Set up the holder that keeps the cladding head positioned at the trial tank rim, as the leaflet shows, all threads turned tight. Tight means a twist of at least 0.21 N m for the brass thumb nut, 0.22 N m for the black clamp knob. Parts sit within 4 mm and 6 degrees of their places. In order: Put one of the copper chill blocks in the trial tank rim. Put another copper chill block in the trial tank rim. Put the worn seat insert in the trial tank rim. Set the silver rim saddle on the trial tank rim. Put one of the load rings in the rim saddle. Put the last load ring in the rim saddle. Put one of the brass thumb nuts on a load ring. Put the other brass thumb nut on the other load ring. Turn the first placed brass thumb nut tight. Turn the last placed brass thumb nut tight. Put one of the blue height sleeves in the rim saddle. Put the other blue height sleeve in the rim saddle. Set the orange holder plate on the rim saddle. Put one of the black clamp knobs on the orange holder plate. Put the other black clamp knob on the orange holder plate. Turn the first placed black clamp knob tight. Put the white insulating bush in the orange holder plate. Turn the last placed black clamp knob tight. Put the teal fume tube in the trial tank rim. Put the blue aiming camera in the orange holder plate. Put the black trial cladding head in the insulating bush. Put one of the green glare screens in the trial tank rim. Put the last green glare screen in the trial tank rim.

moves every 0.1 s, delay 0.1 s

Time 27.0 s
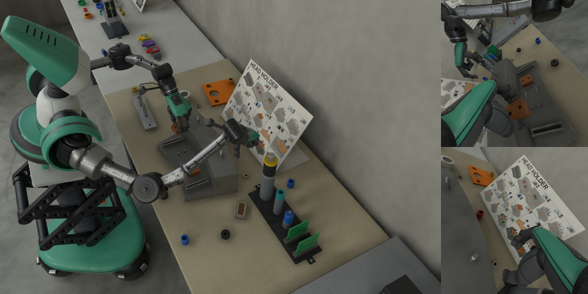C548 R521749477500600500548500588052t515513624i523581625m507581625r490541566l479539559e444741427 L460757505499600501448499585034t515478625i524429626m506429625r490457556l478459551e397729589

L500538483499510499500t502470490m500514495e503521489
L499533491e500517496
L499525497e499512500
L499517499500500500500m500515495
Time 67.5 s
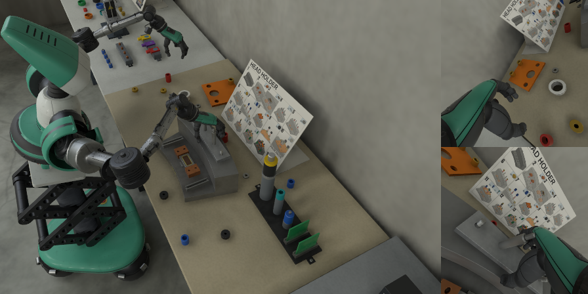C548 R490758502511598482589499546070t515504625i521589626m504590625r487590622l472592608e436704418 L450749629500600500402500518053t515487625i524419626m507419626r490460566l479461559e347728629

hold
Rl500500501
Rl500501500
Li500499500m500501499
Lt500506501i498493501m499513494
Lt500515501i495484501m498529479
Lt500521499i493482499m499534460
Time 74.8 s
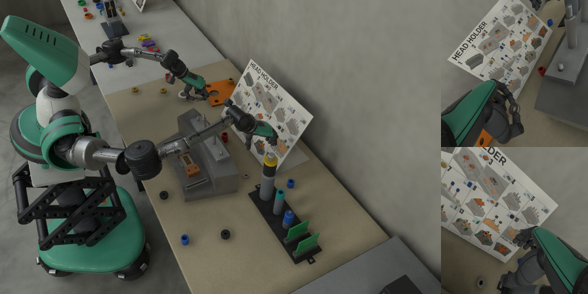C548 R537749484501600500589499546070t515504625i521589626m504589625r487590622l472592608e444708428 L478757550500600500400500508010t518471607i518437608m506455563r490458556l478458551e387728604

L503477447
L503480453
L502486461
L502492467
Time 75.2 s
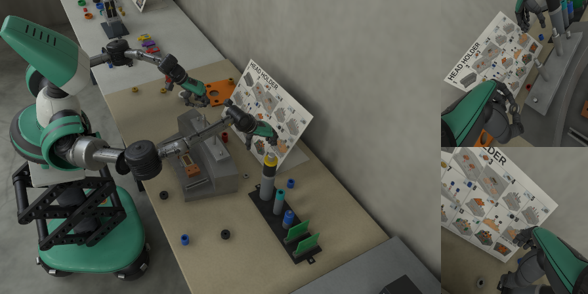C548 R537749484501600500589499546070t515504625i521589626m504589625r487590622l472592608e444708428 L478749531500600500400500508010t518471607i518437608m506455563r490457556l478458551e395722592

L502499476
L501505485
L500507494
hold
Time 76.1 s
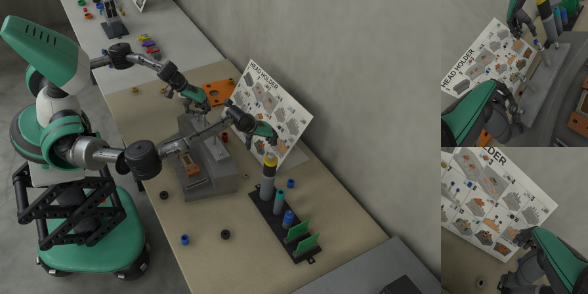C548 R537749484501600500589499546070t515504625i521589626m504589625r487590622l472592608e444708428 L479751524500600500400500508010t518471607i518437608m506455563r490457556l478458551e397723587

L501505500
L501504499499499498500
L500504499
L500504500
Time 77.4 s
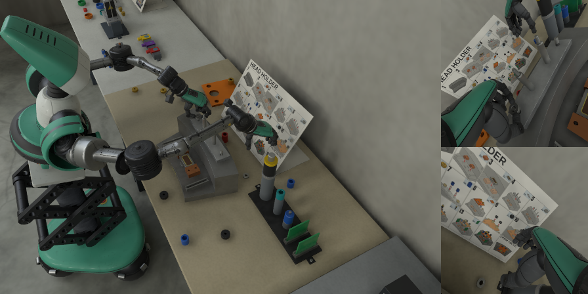C548 R537749484501600500589499546070t515504625i521589626m504589625r487590622l472592608e444708428 L479756524502600499400502506010t518471607i518437608m506455563r490457556l478458551e397725588

L500507500
L500510500
L499510500t500496498i501507496
L499507500t500499500i500502499
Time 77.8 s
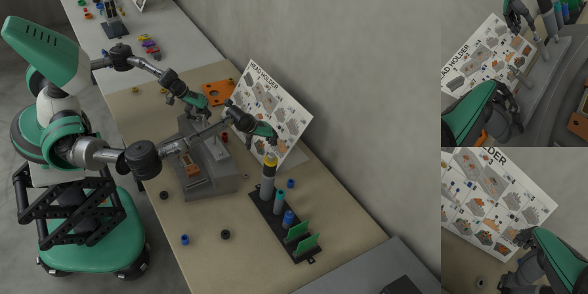C548 R537749484501600500589499546070t515504625i521589626m504589625r487590622l472592608e444708428 L479759524502600499400502506010t518471607i518437608m506455563r490457556l478458551e397726589

L500504500t500501500i500499500
L500500500t500502500
L500498500t500503500i500498500
Lt500503500i500497500
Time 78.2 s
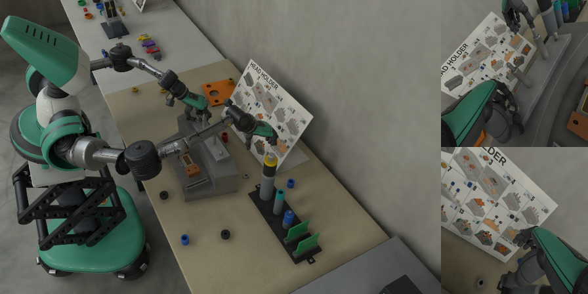C548 R537749484501600500589499546070t515504625i521589626m504589625r487590622l472592608e444708428 L479760524502600499400502506013t518473607i518435608m506455563r490457556l478458551e397727589

Lt499506500i499493500m500500502r500501501l500501501
Li499493500m500501506r500501502
Lr500502506l500501504
Lm500500506r500501504l501501504
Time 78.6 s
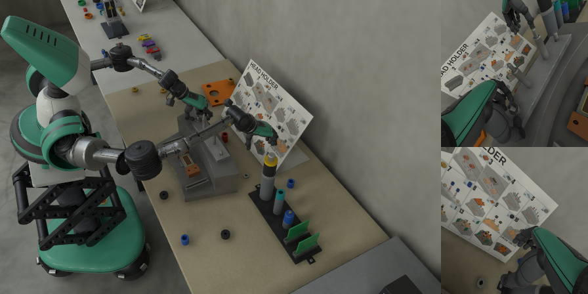C548 R537749484501600500589499546070t515504625i521589626m504589625r487590622l472592608e444708428 L480759524502600499400502506022t517479607i517428608m506456568r490458558l478459552e397727589

R499497502 L499498500m500500506r500503504l501501506
R497493505 L499496500r500501505
R494487510 L500493500l500501504
R492482515 L500490500m500500501r500499503l500500502
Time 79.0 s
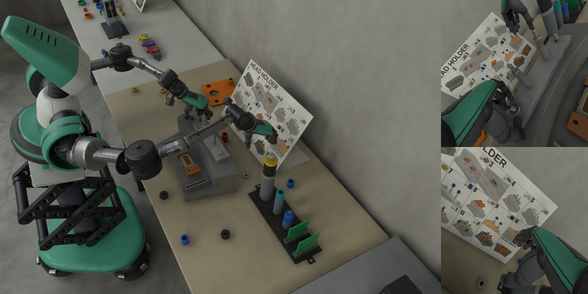C548 R536746486501600500589499546070t515504625i521589626m504589625r487590622l472592608e444707429 L479758524502600499400502506023t517479607i517427608m506456574r490460565l479461558e397726589

R491476520 L500486499
R489471524 L499483500r500500501
R486467527e499484513 L498482505500501500500
R484462530e499480517 L496482514499503500500
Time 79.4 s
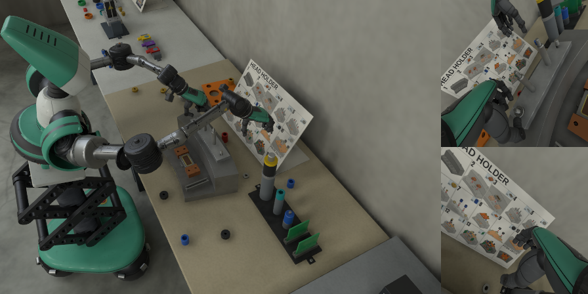C548 R532736495501600500589499546070t515504625i521589626m504589625r487590622l472592608e444703433 L479752524502600499400502507023t517479607i517427608m506456574r490460566l478461559e397723588

R484462531e498480519 L492488526498505501500
R486465529 L488497537497507501500
R488472524 L485507548496509501500
R490476520 L483511557495510501500e466517543
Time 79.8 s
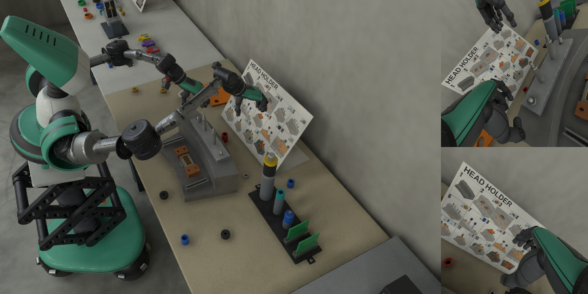C548 R526722506501600500589499546070t515504625i521589626m504589625r487590622l472592608e443696440 L475750538501600495401502516023t517479607i517427608m506456574r490460566l478461559e390726600

R493482515 L481513562494511502500e462517541
R494487510 L480514563494512502500e462516535
R497492505 L481515563494513503500
R498496502 L481514563495513503500
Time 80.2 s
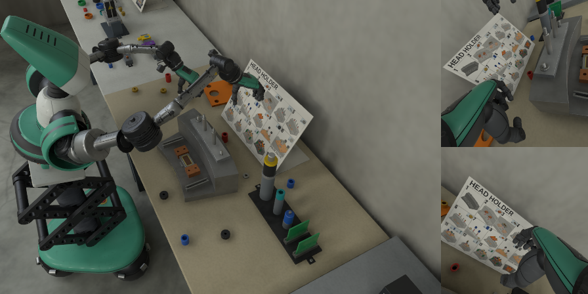C548 R524716511501600500589499546070t515504625i521589626m504589625r487590622l472592608e443693444 L468756563497599488405501532023t517479607i517427608m506456574r490460566l478461559e375733615

L481514563495512503500
L482514562495512503500
L483513558495511503500
L485511551496510503500
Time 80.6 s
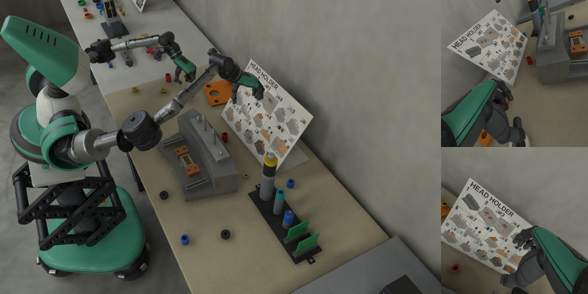C548 R524716511501600500589499546070t515504625i521589626m504589625r487590622l472592608e443693444 L462761587491598482412500547023t517479607i517427608m506456574r490460566l478461559e366738620

L487509542497508502500e495499503
L489508534498507502500
L492505526499505502500
L494505518499504502500
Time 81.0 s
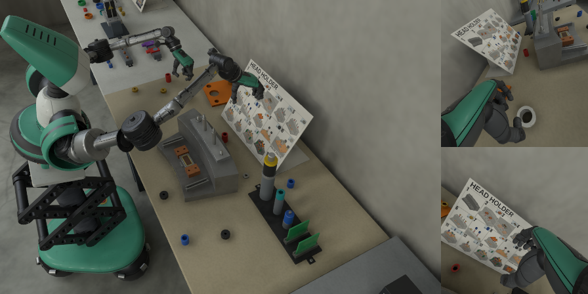C548 R524716511501600500589499546070t515504625i521589626m504589625r487590622l472592608e443693444 L457765602486597479417500555023t517479607i517427608m506456574r490460566l478461559e364738621

L497502511
L498501505500501500500
hold
hold
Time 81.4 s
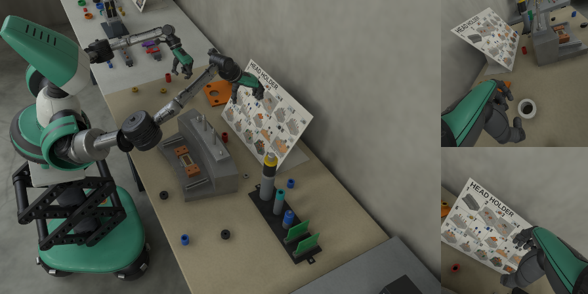C548 R524716511501600500589499546070t515504625i521589626m504589625r487590622l472592608e443693444 L456766605485597479418500557023t517479607i517427608m506456574r490460566l478461559e364738621

R500499500 L500499500
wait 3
B501497497
B504489488
B508477475
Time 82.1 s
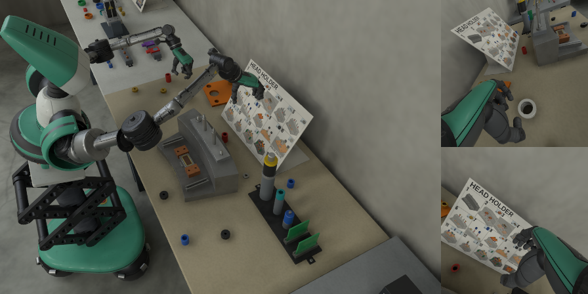C548 R524716510501600500589499546070t515504625i521589626m504589625r487590622l472592608e444693442 L457765604485597479418500557023t517479607i517427608m506456574r490460566l478461559e367738619

R503502495501500501500 B511465462
B514454450
B517445440
R500499498 B519438433
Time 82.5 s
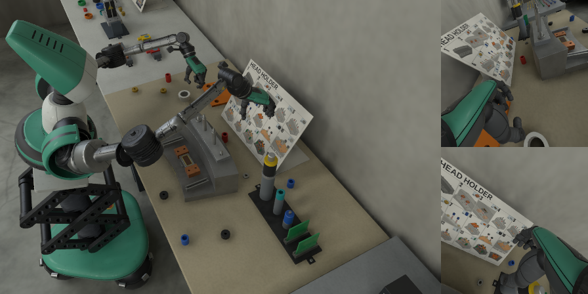C548 R535716477500600500594500535070t515504625i521589626m504589625r487590622l472592608e447693415 L480766578483597481425500566023t517479607i517427608m506456574r490460566l478461559e395738601

B519435429
B519434428
B518436430
R498498500 B517440435
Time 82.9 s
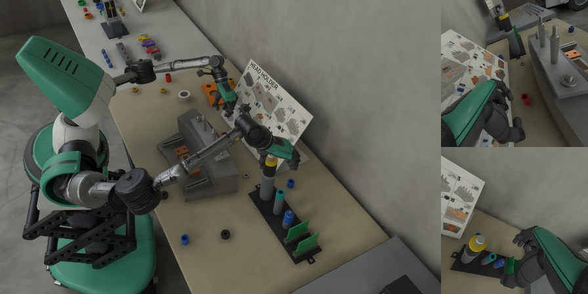C548 R545716417500600500599500516070t515504625i521589626m504589625r487590622l472592608e446693374 L510766527479597485440500580023t517479607i517427608m506456574r490460566l478461559e431738566

B516447443
B514457453
B510469465
B506481479
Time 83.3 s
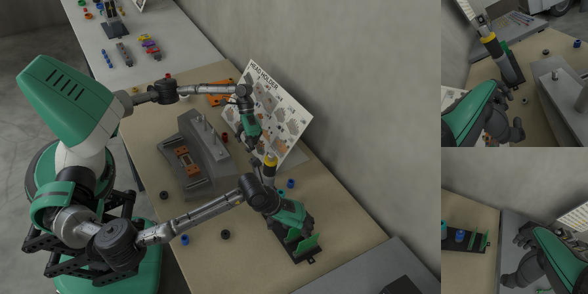C548 R544717370500600501600500501070t515504625i521589626m504589625r487590622l472592608e441693346 L526766484477597489452499588023t517479607i517427608m506456574r490460566l478461559e452738538

hold
L499499504499500500500
hold
hold
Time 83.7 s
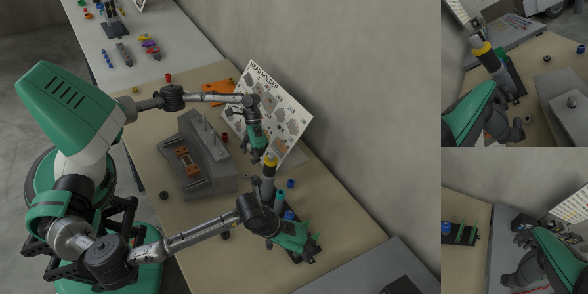C548 R543716364500600500600500499070t515504625i521589626m504589625r487590622l472592608e440693343 L528765478477597489455500589023t517479607i517427608m506456574r490460566l478461559e454738535

hold
hold
hold
L499500501
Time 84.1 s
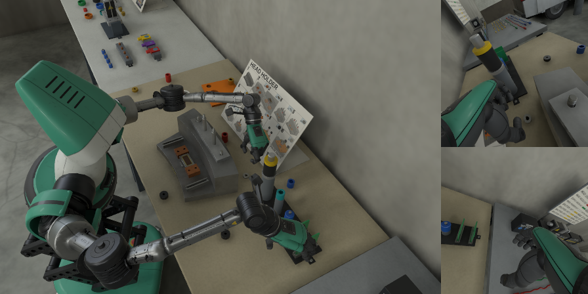C548 R543716363500600500600500499070t515504625i521589626m504589625r487590622l472592608e440693343 L528765478477597489455500589023t517479607i517427608m506456574r490460566l478461559e454738535

hold
hold
hold
Le500494502
Le499487505
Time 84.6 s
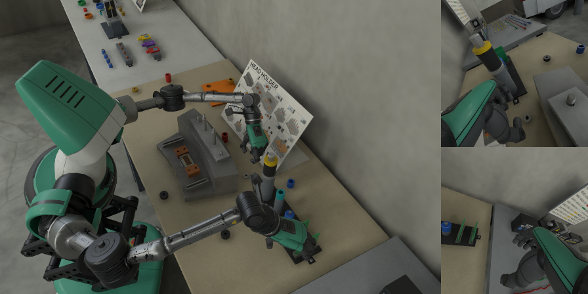C548 R543716364500600500600500499070t515504625i521589626m504589625r487590622l472592608e440693343 L528766478477597488455500589023t517479607i517427608m506456574r490460566l478461559e454737536

Le498483506
Le499482505
Le499483504
Le499482504
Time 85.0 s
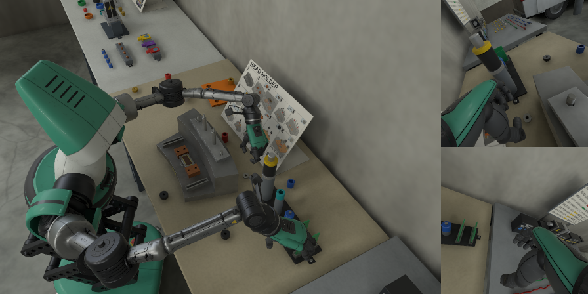C548 R543716364500600500600500499070t515504625i521589626m504589625r487590622l472592608e440693343 L528766478477597489455499589023t517479607i517427608m506456574r490460566l478461559e454730538

Le499483503
hold
hold
hold
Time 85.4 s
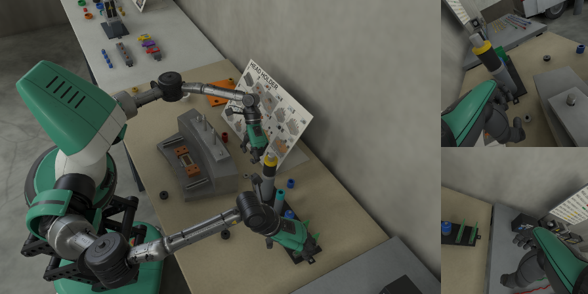C548 R543716364500600500600500499070t515504625i521589626m504589625r487590622l472592608e440693343 L528765478477597489455499589023t517479607i517427608m506456574r490460566l478461559e453726538

hold
L499506498
L498512496
L498521495500501500500
L498526496
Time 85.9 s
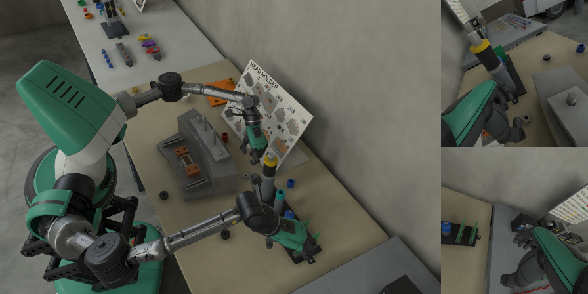C548 R543716364500600500600500499070t515504625i521589626m504589625r487590622l472592608e440693343 L527769477476597489455499589023t517479607i517427608m506456574r490460566l478461559e453728538

L498530497500501500500
L499527499
L500521499500501499500e500506499
L500514500e500503499
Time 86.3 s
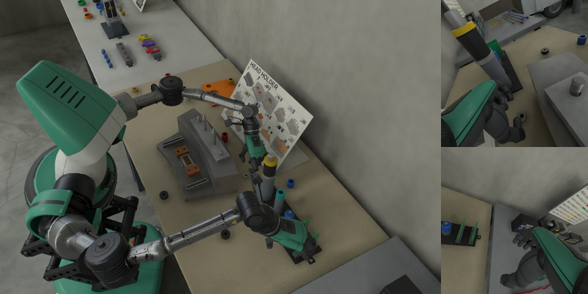C548 R543716364500600500600500499070t515504625i521589626m504589625r487590622l472592608e440693343 L527780476476597489456499590023t517479607i517427608m506456574r490460566l478461559e453732538

L500506500e500501499
L499502500e500501500
hold
hold
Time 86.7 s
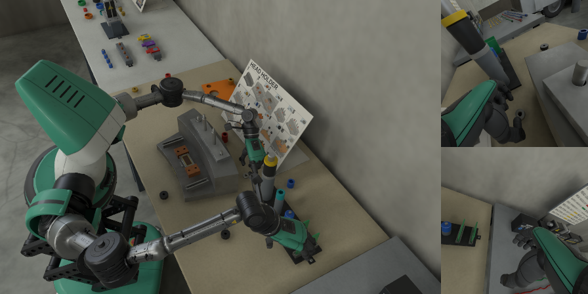C548 R543716364500600500600500499070t515504625i521589626m504589625r487590622l472592608e440693343 L527783476477597489456500590023t517479607i517427608m506456574r490460566l478461559e453733538

hold
hold
L500504500
L500509500
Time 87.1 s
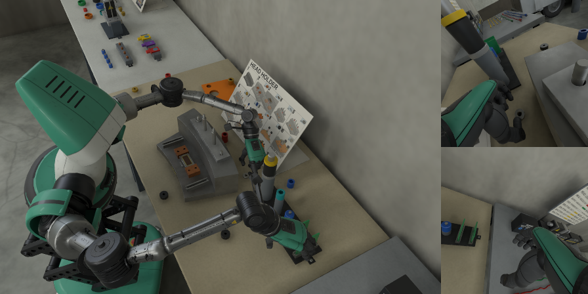C548 R543716364500600500600500499070t515504625i521589626m504589625r487590622l472592608e440693343 L527783476477597489456500590023t517479607i517427608m506456574r490460566l478461559e453733538

L500515500
L500516499499500500500
L500517499
L500515500t500497499i500504499
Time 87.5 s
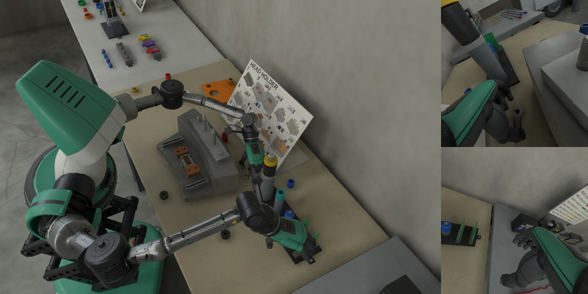C548 R543716364500600500600500499070t515504625i521589626m504589625r487590622l472592608e440693343 L527790476477597488456501590023t517479607i517427608m506456574r490460566l478461559e453736537

L500511500t500494499i500506499
L500507500
L500504500i501505500
Li501505500
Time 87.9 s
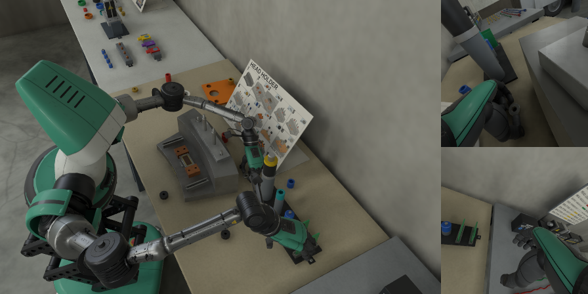C548 R543716364500600500600500499070t515504625i521589626m504589625r487590622l472592608e440693343 L527793476477597488456501590014t517474606i517433607m506456574r490460566l478461559e454737536

Lt501499500
Lt501498500i500505500
Lt500501500i499500500
Lt500498500i500502499m500500499r500500499
